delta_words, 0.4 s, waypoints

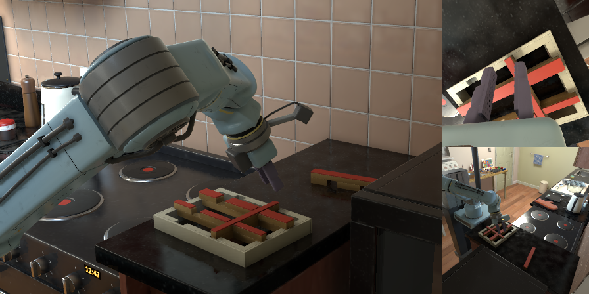R 71 401 1026, 40 89 22, 43 3 -90, 24. Camera 1471, -1 31 95, 100 4 0

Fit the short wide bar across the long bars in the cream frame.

R right 49 down 3 away 46 tipnear 1 cw 22 tipleft 12 open 8
